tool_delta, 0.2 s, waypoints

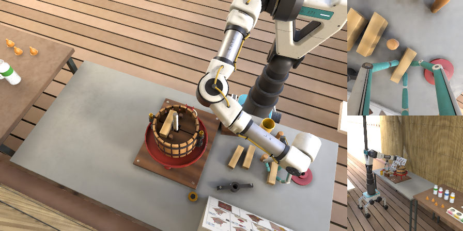R 416 1068 303, 0 100 0, 94 0 -34, 36, tips 0 -28 199, 18 11 200, -21 12 200. Base. Camera 1091, -2 88 48, 100 2 0

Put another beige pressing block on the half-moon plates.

R500500500500500500499t500500500i499499499m500500500 B500500500
